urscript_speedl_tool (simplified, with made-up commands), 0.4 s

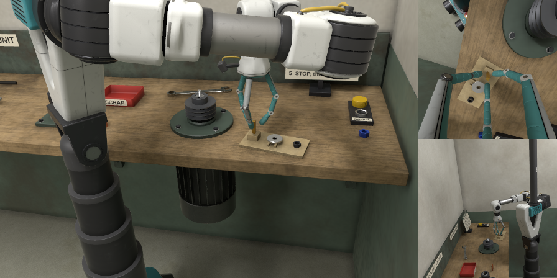R 94 534 970, 0 100 0, 42 0 91, 28, tips 0 -20 200, 18 11 199, -18 10 200. Base. Camera 598, -3 51 86, 100 6 0

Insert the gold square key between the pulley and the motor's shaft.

speedl(in_tool([0.000, 0.000, 0.000, 0.00, 0.00, 0.00]), a=5)
rq_move(231)
set_thumb([0.000, 0.017, 0.000])
set_index([-0.011, -0.006, 0.000])
set_middle([0.015, -0.009, 0.001])
set_base([0.000, 0.000, 0.000])
